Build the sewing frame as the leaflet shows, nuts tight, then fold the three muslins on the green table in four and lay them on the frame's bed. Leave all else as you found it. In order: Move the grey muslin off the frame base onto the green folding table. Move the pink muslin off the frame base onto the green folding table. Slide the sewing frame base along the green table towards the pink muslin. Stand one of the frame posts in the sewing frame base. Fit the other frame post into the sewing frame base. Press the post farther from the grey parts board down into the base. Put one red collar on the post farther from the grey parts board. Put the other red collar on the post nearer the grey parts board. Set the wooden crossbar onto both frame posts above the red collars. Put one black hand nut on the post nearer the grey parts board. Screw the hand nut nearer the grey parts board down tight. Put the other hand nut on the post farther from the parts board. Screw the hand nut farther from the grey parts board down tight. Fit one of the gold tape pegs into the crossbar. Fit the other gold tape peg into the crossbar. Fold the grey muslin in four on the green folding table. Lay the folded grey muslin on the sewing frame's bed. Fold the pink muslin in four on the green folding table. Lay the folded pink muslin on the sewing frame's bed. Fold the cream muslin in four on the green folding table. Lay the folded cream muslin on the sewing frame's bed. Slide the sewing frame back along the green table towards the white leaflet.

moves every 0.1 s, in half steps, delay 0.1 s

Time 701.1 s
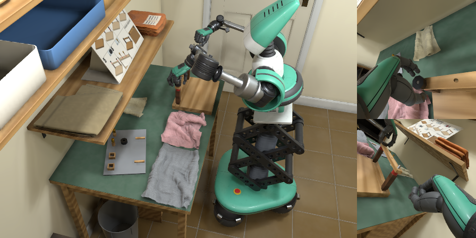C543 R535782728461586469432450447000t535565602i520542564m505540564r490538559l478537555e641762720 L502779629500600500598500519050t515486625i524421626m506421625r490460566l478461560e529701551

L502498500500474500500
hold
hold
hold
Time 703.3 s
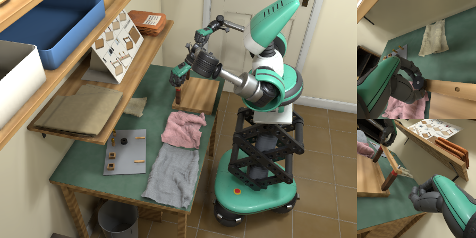C543 R535782728461586468432450447000t535565602i520542564m505540564r490538559l478537555e641762720 L502779629500600500594500534029t515477625i525432626m506433625r490460561l479461556e530701556

L500500500500524500500r500499497l500499498
L500500500500536500500
L500500500500542500500
L500500500500542500500r499499498l500499498
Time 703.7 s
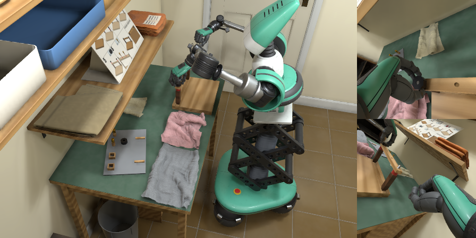C543 R535782728461586468432450447000t535565602i520542564m505540564r490538559l478537555e641762720 L502779629500600500598500520029t515477624i525432626m506433625r490459558l479460553e529701553

L500500500500542500500e500500462
L502500500500540500500
L502500500500540500500r500498499
L500500500500540500500
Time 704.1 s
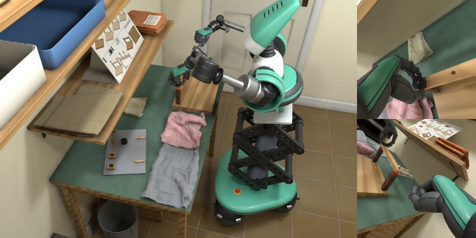C543 R535782728461586468432450447000t535565602i520542564m505540564r490538559l478537555e641762720 L502779629499600500600501491029t515476624i525432626m506433625r490458556l478459551e529701545

L500500500500542500500e502502463
L500500500500542500500
L502500500500540500500
L502500500502540498500
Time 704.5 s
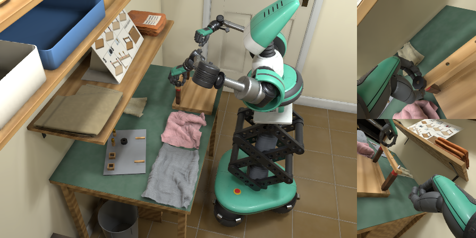C543 R535781728461586468432450447000t535565602i520542564m505540564r490538559l478537555e641762720 L502779629499600500592501462029t516477624i525432626m506433625r490457556l478459551e529702537

L500500500502542498500
L500500500500542500500
L500500500500540500500
L500500500500540500500e501512480
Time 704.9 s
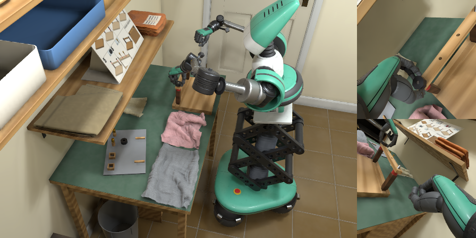C543 R535782728461586468432450447000t535565602i520542564m505540564r490538559l478537555e641762720 L502779629500600500577500437029t516476624i525432626m506433625r490457556l478459551e529705531

L500500500500540500500
L500500500500542500500
L500500500500542500500
L500500500500542500500
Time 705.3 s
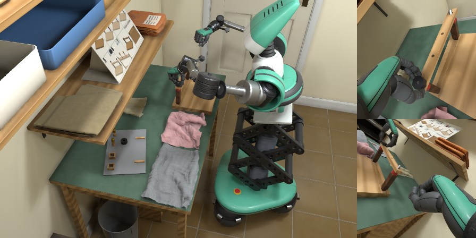C543 R535782728461586468432450447000t535565602i520542564m505540564r490538559l478537555e641762720 L502779629500600500556500417029t516476624i525432626m506433625r490457556l478459551e529708527

L500500500500540500500
L500500500500540500500
L500500500500542500500
L498500500500542500500e492526501
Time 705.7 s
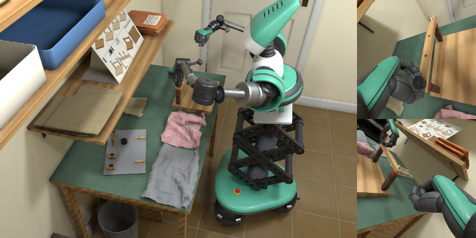C543 R535782728461586468432450447000t535565602i520542564m505540564r490538559l478537555e641762720 L502779629500600500530500405029t516476624i525432626m506433625r490457556l478459551e528714524

L498500500500542500500
L500500500500542502500t499490498i498507498
L500500500500542502500
L500500500500542500500
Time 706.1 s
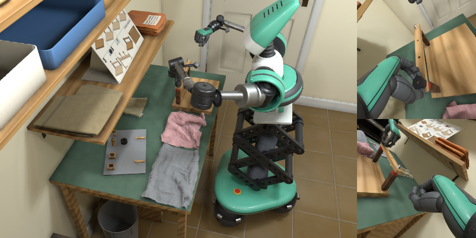C543 R535782728461586468432450447000t535565602i520542564m505540564r490538559l478537555e641762720 L502779629500600500501500400029t516476624i525432626m506433625r490457556l478459551e526720525

L498500500500542500500
L498500500500540500500
L500500500500540500500
L500500500500532500500e494508523
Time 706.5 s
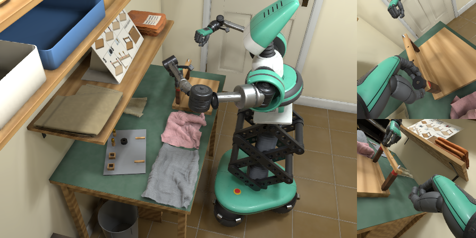C543 R535782728461586469432450447000t535565602i520542564m505540564r490538559l478537555e641762720 L502779629500600501472501404029t516476624i524432626m506433625r490457556l478459551e524726529

L500500500500518500500
hold
hold
Lt499493499i499505499m500502499
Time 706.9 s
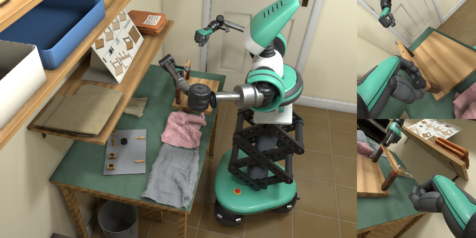C543 R535782728461586468432450447000t535565602i520542564m505540564r490538559l478537555e641762720 L502779630501600501458501409030t515477625i524432626m506433625r490457556l478459551e523727532

Lt500498500i500502500m500501500
Lt500501500i500499500m500499500
Lt500501500i500499500
Lt500502500i500498500m500498500
Lt500502500i500498500m500497500
Lt500505500i500492500m500493500r500501501l500501501
Lt500508500i499488499m500490500r500501502l501502503
Lt500506500i499488499r500502506l501502505
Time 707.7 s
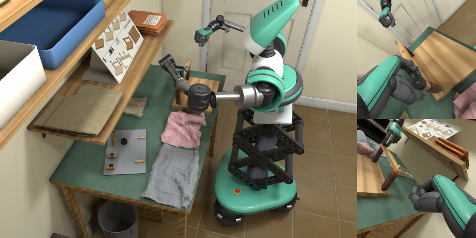C543 R535782728461586468432450447000t535565602i520542564m505540564r490538559l478537555e641762720 L502779629501600501458501409039t515481625i524426626m506427625r490457556l478459552e523727532

Li499494499r500501504l500501503
Li500501500r500503504l500500502
Lr500502504l500500502
hold
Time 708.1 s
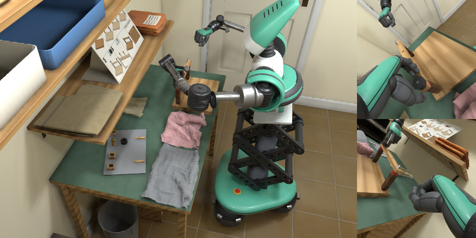C543 R535782728461586468432450447000t535565602i520542564m505540564r490538559l478537555e641762720 L502779629501600501458501409051t515486625i523419625m506421625r490460562l478461556e523727532

hold
L500498500500484500500r500499501l501500502
L500498500500466500500r500499501
L502498498500452500500r500499501
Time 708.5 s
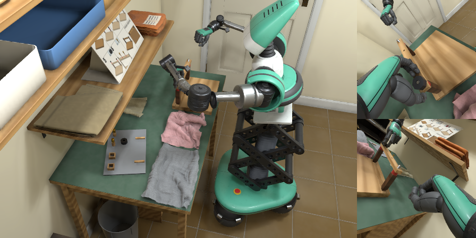C543 R535782728461586468432450447000t535565602i520542564m505540564r490538559l478537555e641762720 L502779630501600500464501407050t515486625i524421625m506421625r490460565l479461558e523727531

L502498498500444500500l500500501e513468470
L502498500500438500500r500500501
L502498500500432500500e518442483
L502500500502428500500
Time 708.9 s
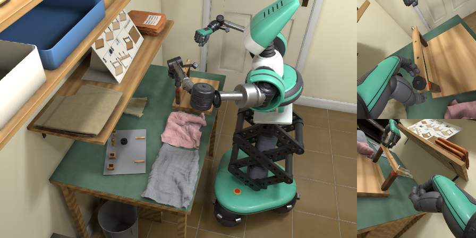C543 R535782728461586468432450447000t535565602i520542564m505540564r490538559l478537555e641762720 L502779629500600500504500400050t515486625i524421625m506421625r490460566l479461559e526721526

L502498500502424500500
L504498501500420500500
L502498500500418500500
L500498500500418500500e507456543
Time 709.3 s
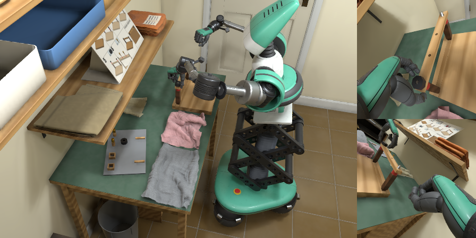C543 R535782728461586468432450447000t535565602i520542564m505540564r490538559l478537555e641762720 L502779629500600500556500417050t515486625i524421625m506421625r490460566l479461559e529708526

L500500500500418500500
L500498500500418500500e501472559
L500500500500420500500
L498498500500424500500e503482568
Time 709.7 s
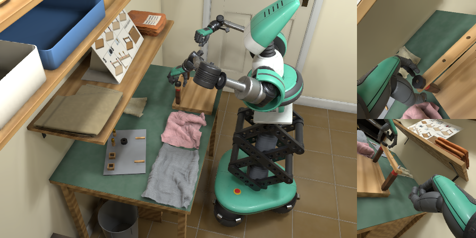C543 R535782728461586469432450447000t535565602i520542564m505540564r490538559l478537555e641762720 L502779629500600500592500461050t515486625i524421625m506421625r490460566l479461559e530701536

L500498502500428500500
L500500500500434500500
L502500500500440500500
L500500500498448500500
